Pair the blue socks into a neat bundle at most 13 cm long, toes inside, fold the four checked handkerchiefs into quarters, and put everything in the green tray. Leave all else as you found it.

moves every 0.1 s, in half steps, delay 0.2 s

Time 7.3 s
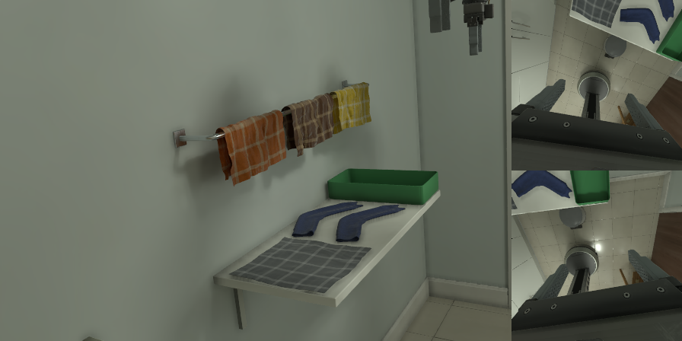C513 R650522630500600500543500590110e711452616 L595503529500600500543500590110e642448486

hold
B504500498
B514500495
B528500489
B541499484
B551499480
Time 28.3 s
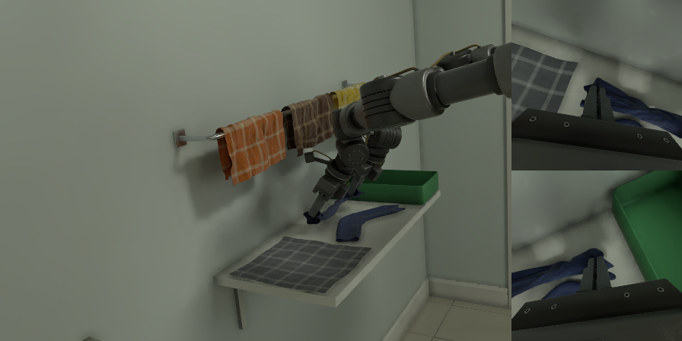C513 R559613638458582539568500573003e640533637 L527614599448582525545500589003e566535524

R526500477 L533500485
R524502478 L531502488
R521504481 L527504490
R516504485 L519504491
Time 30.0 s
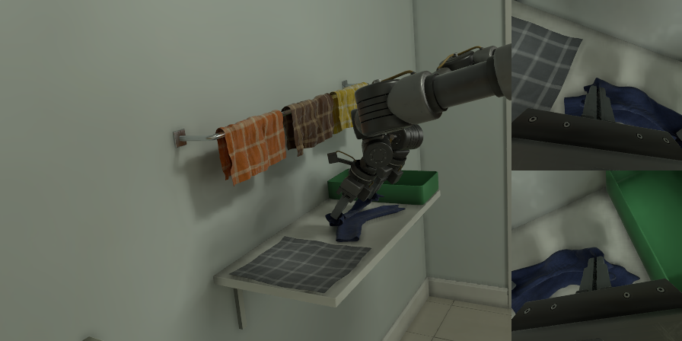C513 R571615627458582539568500573003e643536639 L542615593449582525545500589003e563538518

R515514486 L519514491
R514516488 L516514492e501522491
R514516488e508524499 L516514492e503528490
R514516488e512528501 L514516491e503526490
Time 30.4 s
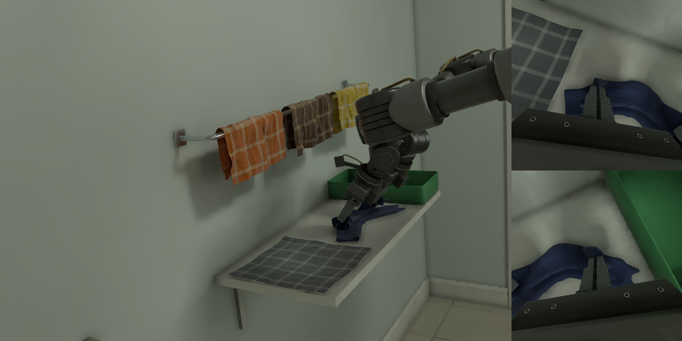C513 R574618625458582539568500573003e643537639 L545618591449582526545500589003e563540517

R513516489 L511516491e503518492
R510514493 L512514494e504516495
R508510496 L508510496e502512497
R505506496 L504506498e500514493
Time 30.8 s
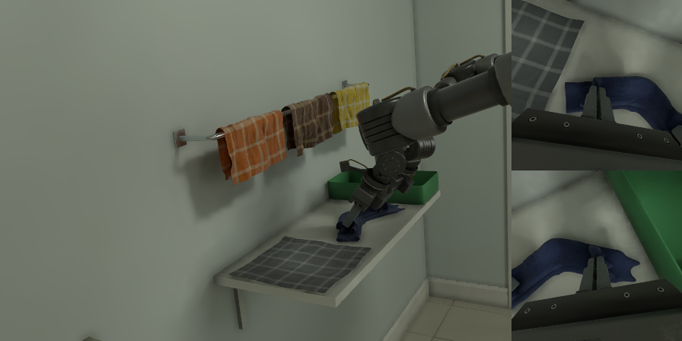C513 R576621622458582539568500574003e645542639 L548621590449582526546500589003e563545515

L501504498
hold
hold
hold
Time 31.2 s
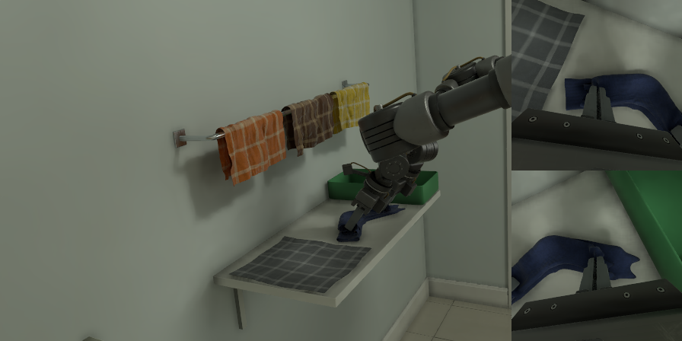C513 R578622622458582539568500573003e645543638 L549622589449582526545500589003e564548514

R503504500 L503502500501498498500
R503508500500500500510 L504506498501498498507
R506506502500500500507 L504506495
R506502505500500500514 L499502494500500500514
R506500505 L498500493
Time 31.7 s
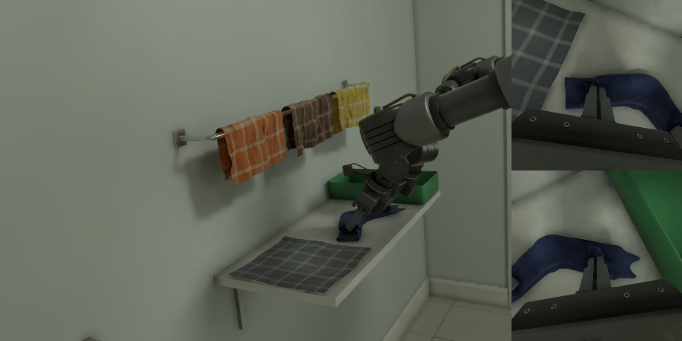C513 R578623622458582539568500573009e645544639 L550623589449582526545500589006e564548514

R506500505500500500515 L498500493500500500507
R506500505 L497500490
R506500505500500500521 L497500490500500500507
R506500505 L497500490
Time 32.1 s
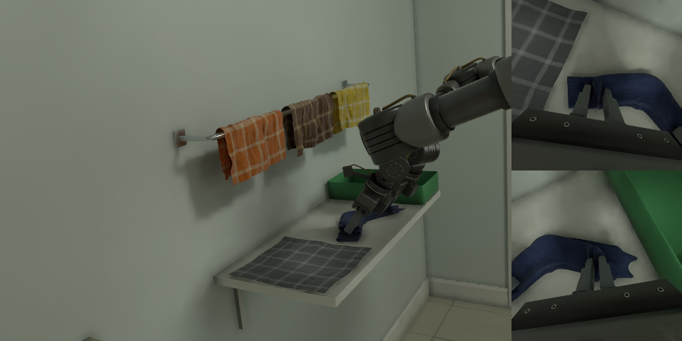C513 R579623623458582539568500573010e647544640 L549623587449582526545500589024e563548513

R505500506500500500529 L498500493500500500507
R507500508 L498500493
R508500506500500500516 L498500493500500500508
R506500505 L497500490
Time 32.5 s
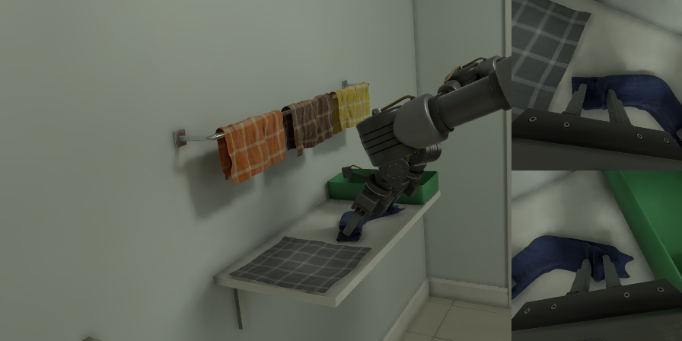C513 R580623624458582539568500573037e648544641 L548623586449582526545500589038e562549511

R505500504 L499500492
R503500502 L499500494
R502498501 L498498499
R502490501 L498490499
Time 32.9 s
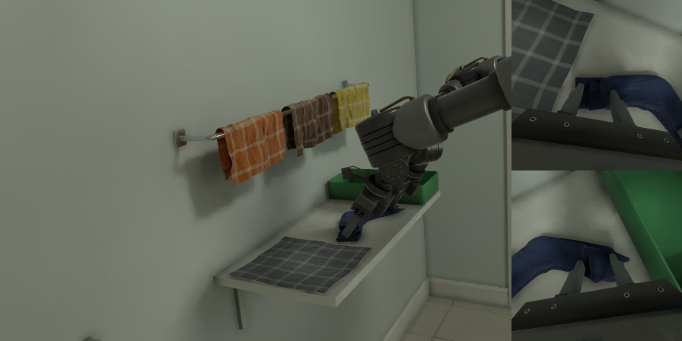C513 R582624625458582539568500574046e649544642 L548623584449582526545500589046e562549510

R503480502 L500480497
R502478501498496499500 L501478496498506499500
R500478500495490496503 L498480496498512496503
R499474502493482492500 L496476495496518492500
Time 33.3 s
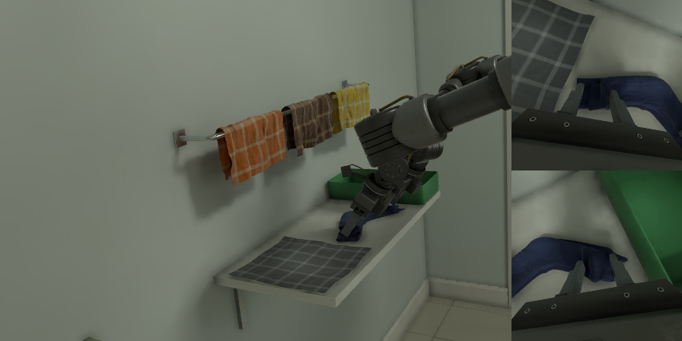C513 R582621625458582539568500574046e650542643 L548621584449582526545500589046e561547509

R499468502493476490503 L495470494493522490506
R500468500493472490500 L496468492491528489500e475460477
R500470500491470489503 L495468489491530489500
R503476502495470486500 L495472486491532491500
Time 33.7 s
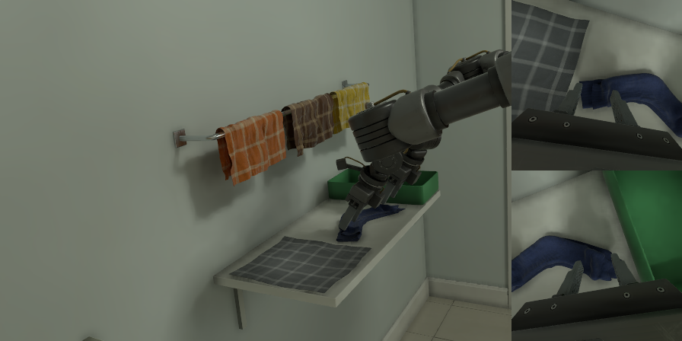C513 R582616625458586529557500582052e653537648 L547616583458586529557500582052e556542505

R504482501498470486500e506470512 L495478486490534493505
R504488501499472487500 L494480488491534496500
R506488502499472487505 L495480486490534497500
R506488502499472487500 L498482486490534497500
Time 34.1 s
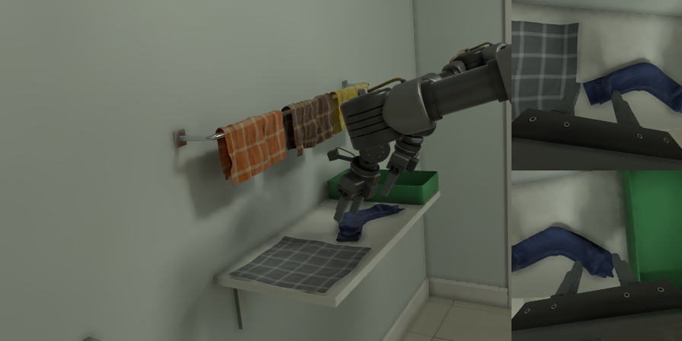C513 R583611626461590518538498592055e655531651 L546610580470590532574501567057e552536499

R506486502499472487503 L495482486490534497505
R506488502499472487500 L495484486491534496500
R506490502499470487503 L495484484491534496503
R505492504499470487500 L496486482491534496500
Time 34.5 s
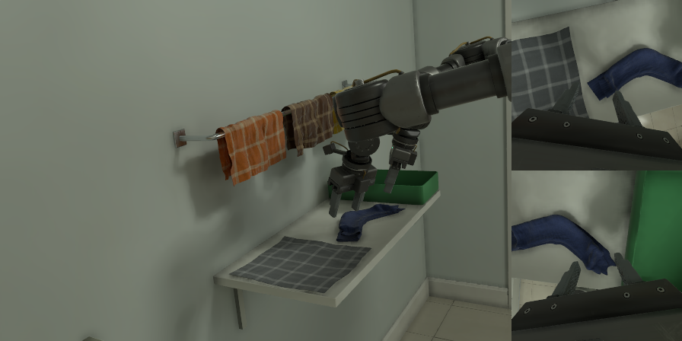C513 R584609626466594510519496598063e655527652 L545607577479593531588504547062e550531496

R508492503499472487500 L497488483490534497503
R509492501499472487500 L496488485491534499500
R509492501499472487505 L497488483490534497500
R506494502499472487500 L499490482491534496500
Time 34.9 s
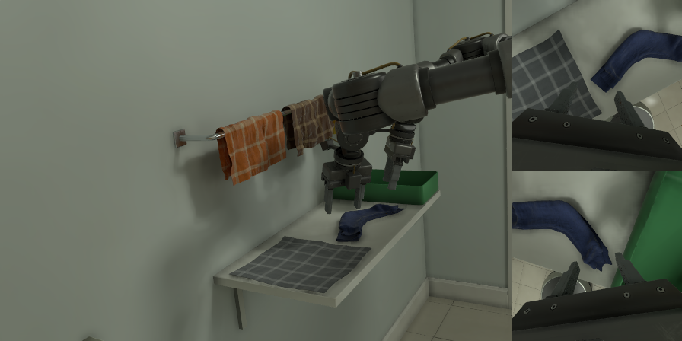C513 R585607626474596504497495600066e655524652 L544604574489595529597504523068e549528494

R507496500501472486500 L497492483491534496505
R509496501501472486500 L497494480490534497500
R508496503499472487504e484480488 L499494482490532497500e500476510
R508498503500474490500e485480489 L499496484491528499500e501476506
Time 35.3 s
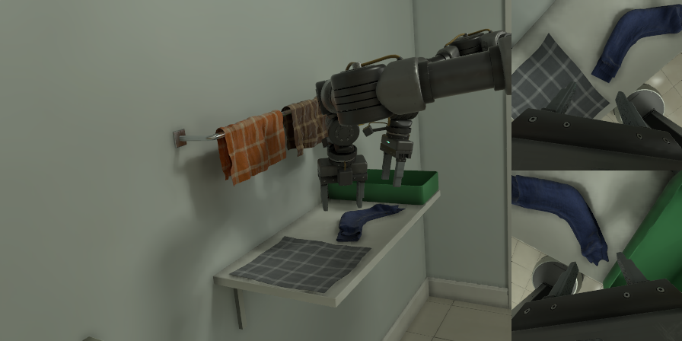C513 R587606627483598499477497597071e652522650 L544602570498597524600502499073e549524495

R509498501500478490500e485480489 L501498486494526498500e500476507
R506498502500486493500e489484492 L501498488494520498500e502478507
R503498500501490496500 L499498492496512499503e501482508
L499500494498506499500
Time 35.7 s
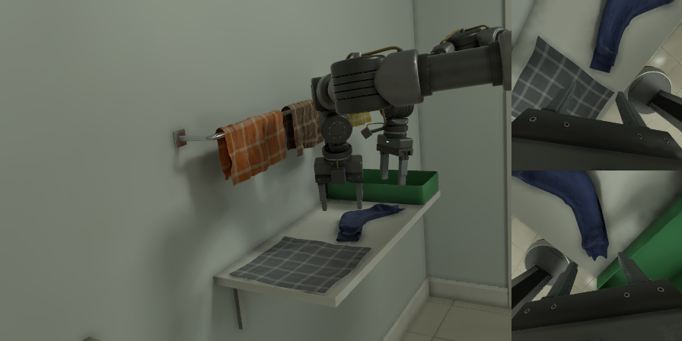C513 R588605627491599496460500592075e649518648 L544601567504598519598500479073e549519496

R500500500
hold
hold
hold
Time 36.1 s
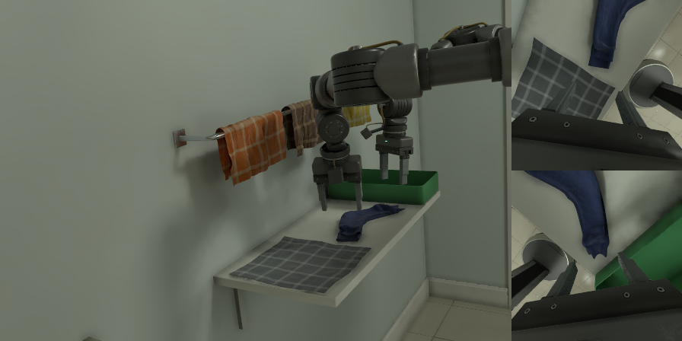C513 R588605627492600496457500590075e648517648 L543601566505598517597499474073e549518496

hold
hold
hold
hold
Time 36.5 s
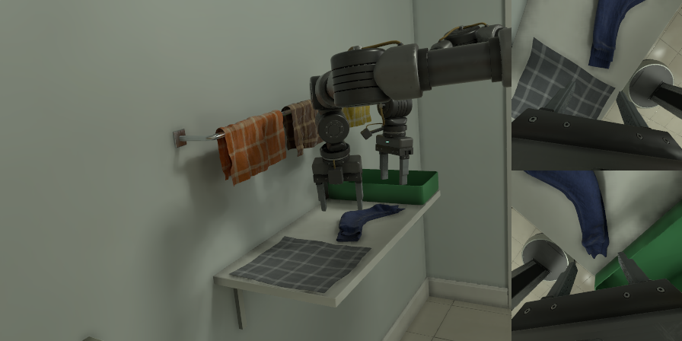C513 R588605627492600496458500591075e648517648 L543601566505598517597499475076e549518496

R500504500498500503500
R500510500494500508503
R499518502492500514500
R499526502490500520500
R497532500490500525500
R497534500487500528500
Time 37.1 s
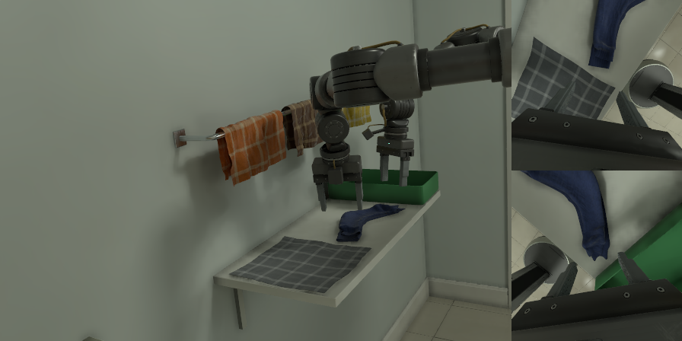C513 R588607627487599493458500591078e652519650 L543601566505598517597499475076e549518496

R494532498486500529500
R494534498487500525500
R496534499493500517500
R496536499497500508500 L500500500
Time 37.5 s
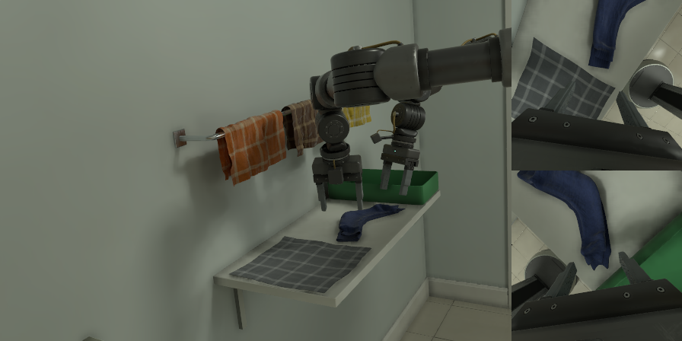C513 R587615627467593484457500591078e666530658 L543601566505598517597499475076e549518496

R496532499
R495530496
R495520496
R498514499
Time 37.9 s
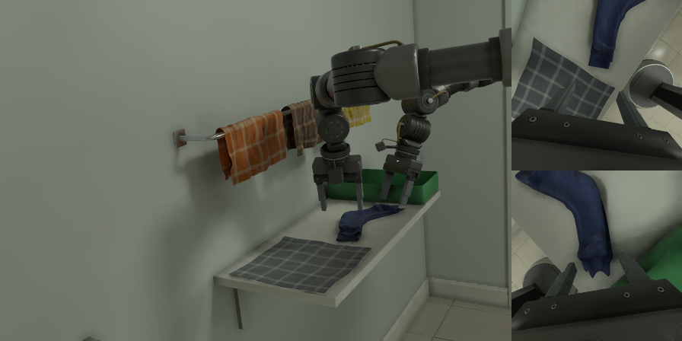C513 R586622627462591482457501590078e667536657 L543601566505598517597499475076e549518496

R500506500
hold
hold
hold
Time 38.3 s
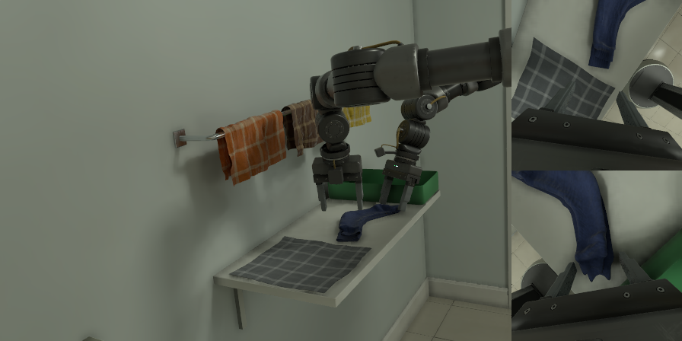C513 R586624627462591482457500590078e666537656 L543601566505598517597499475076e549518496

R501502498
hold
R500504500
hold
R500504500
R500504500500500500481
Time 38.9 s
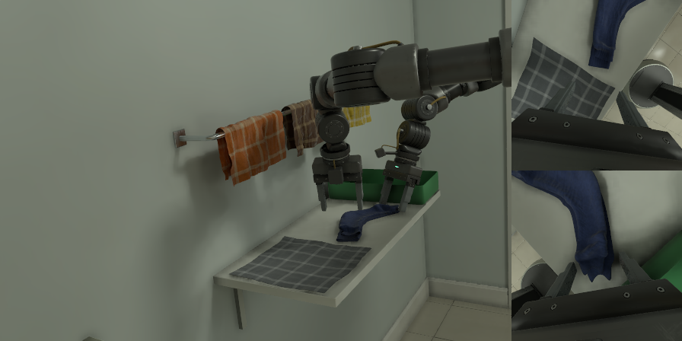C513 R586625627462591482457500590078e666537656 L543601566505598517597499475076e549518496

hold
hold
hold
hold
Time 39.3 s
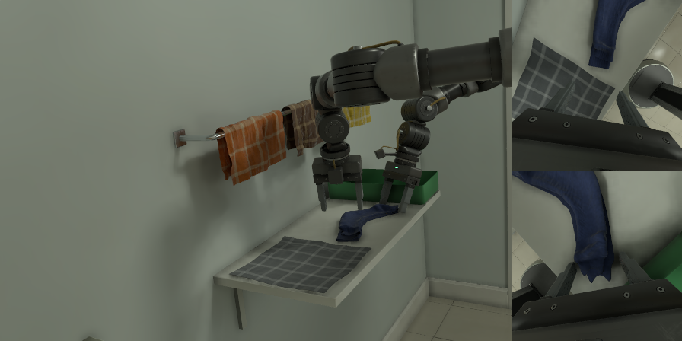C513 R586626627462591482457500590067e666538656 L543601566505598517597499475076e549518496

R500500500
R500502500
R500504500
hold
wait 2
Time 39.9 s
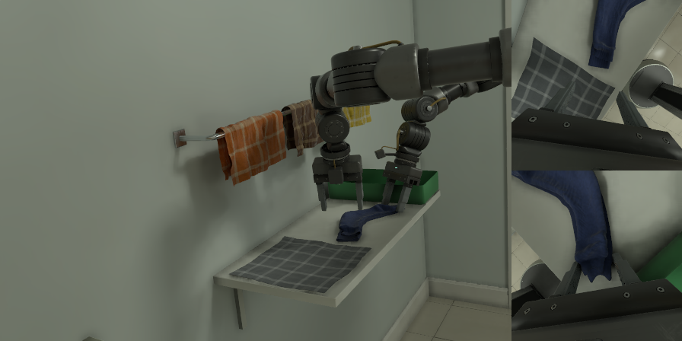C513 R586626627462591482457500590059e666538656 L544601566505598517597500475076e549518496

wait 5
R500502500
hold
hold
R500504500
hold
hold
R500502500
hold
R500504500
hold
hold
R500502500
hold
R500504500
hold
hold
R500502500500500500490
R500502500500500500490
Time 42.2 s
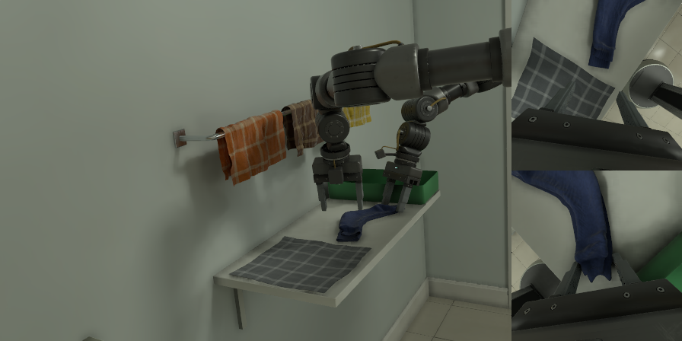C513 R586626627462591482457500590059e666538656 L544601566505598517597500475076e549518496

R500504500500500500490
R500504500500500500490
hold
hold
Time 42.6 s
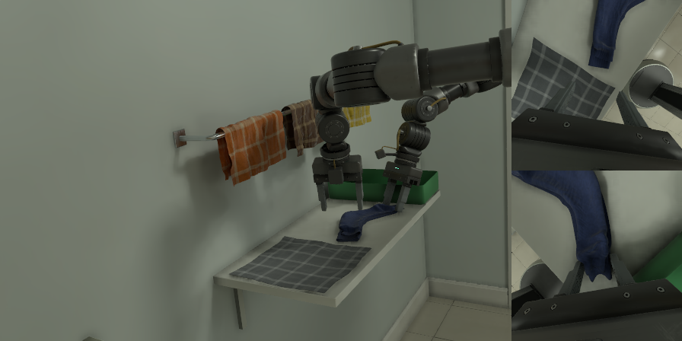C513 R586626627462591482457500590048e666538656 L543601566505598517597500475076e549518496

R500502500500500500490
R500502500500500500490
R500504500500500500490
hold
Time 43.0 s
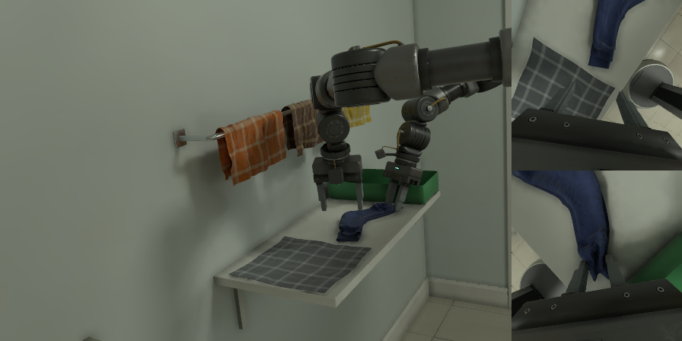C513 R586626627462591482457500590029e666538656 L543601566505598517597500475076e549518496

hold
R500502500
R500502500498500499490
R500504500498500499490
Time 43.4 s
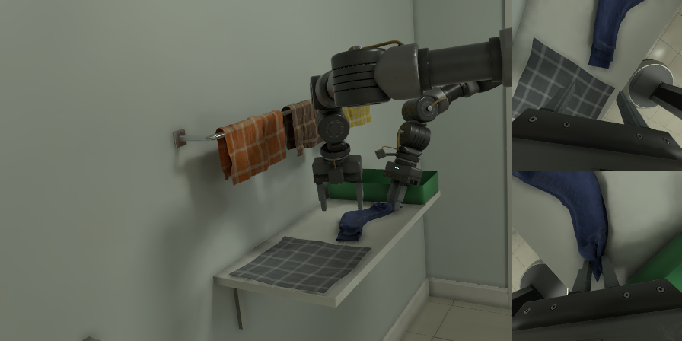C513 R586626627462591482457500590019e666538656 L544601566505598517597500475076e549518496

R500504497500500500495
R500504497500500500495
hold
R501502498
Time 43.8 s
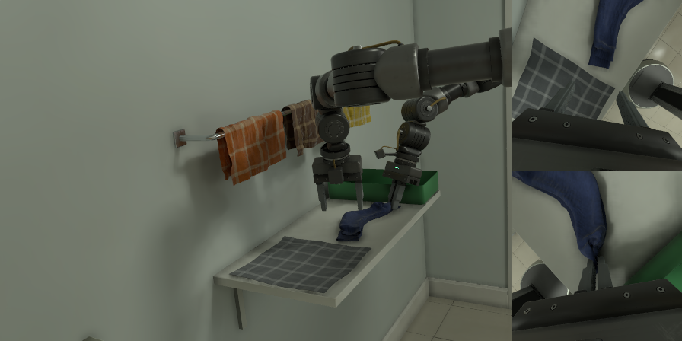C513 R586626627462591482458500591006e666538656 L544601566505598517597500475076e549518496

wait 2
R498496499501498498500
R497488498
R495478496502498497500 L500500500499500502500
R492472497502498497500
